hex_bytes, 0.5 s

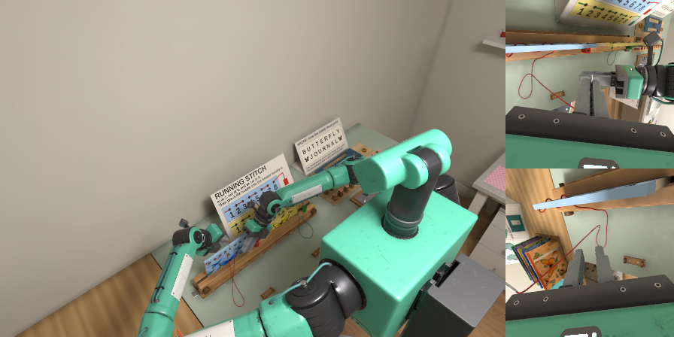R -77 1103 781, -48 79 -39, 61 62 50, 18. L -151 1003 749, 43 73 53, 68 -65 34, 3. Base. Camera 1279, -3 66 75, 100 5 0

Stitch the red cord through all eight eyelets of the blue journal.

7FC7F7862800800800D70788568C8F8A96455F8FFF800800800
